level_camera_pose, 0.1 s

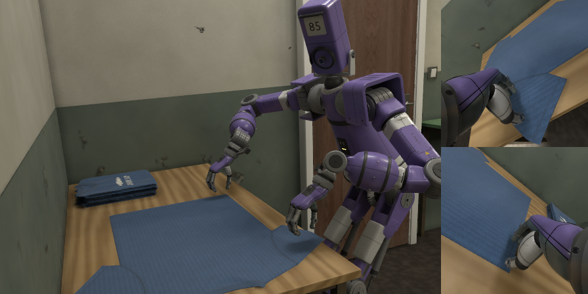R -32 514 1556, 0 100 0, -94 0 -35, 42, tips 15 19 124, 21 75 125, 4 75 125, -12 76 122. L 221 512 1114, -1 100 0, 94 1 34, 50, tips 15 -15 124, 21 -79 125, 4 -80 125, -12 -80 122. Base. Camera 1361, -1 21 98, 100 7 0
R492628639500600500406500465042t500500500i500500500m500500500r500500500 L555628529499600500594501534050t500500500i500500500m500500500r500500500 B500500500

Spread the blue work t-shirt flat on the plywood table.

R492631639500600500406500465042m500499499 L555630529
